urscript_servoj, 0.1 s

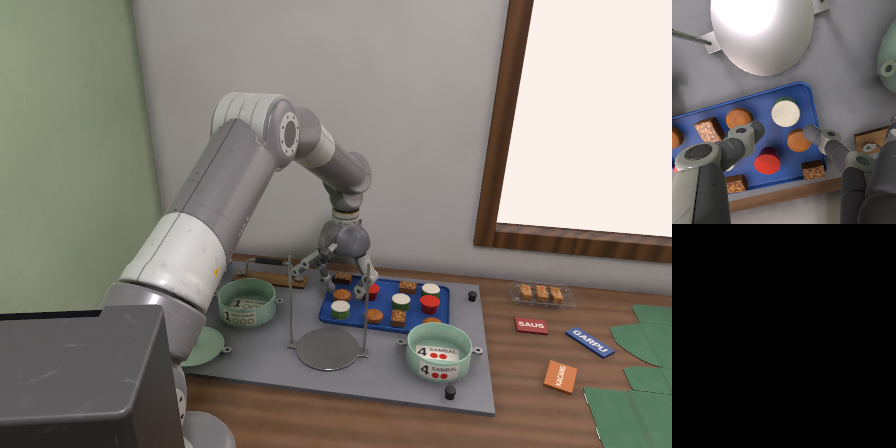R joints 24 55 -4 70 -14 65 -101, 685 -303 85, 0 0 -100, 57 82 0, 48, tips 0 -37 176, 30 125 157, 0 34 178, -30 125 157. Torso joints 736. Base. Camera -344 -183 777, 89 -9 -45, -9 -100 1
servoj([0.4220, 0.9516, -0.0649, 1.2183, -0.2372, 1.1334, -1.7678])
rq_move(175)
set_thumb([0.000, -0.037, 0.176])
set_index([0.030, 0.125, 0.157])
set_middle([0.000, 0.034, 0.178])
set_ring([-0.030, 0.125, 0.157])
set_torso([0.736])
set_base([0.000, 0.000, 0.0000])

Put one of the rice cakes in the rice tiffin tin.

servoj([0.4213, 0.9611, -0.0636, 1.2178, -0.2341, 1.1224, -1.7626])
set_index([0.030, 0.125, 0.156])
set_ring([-0.030, 0.125, 0.156])
set_base([0.000, 0.000, -0.0001])
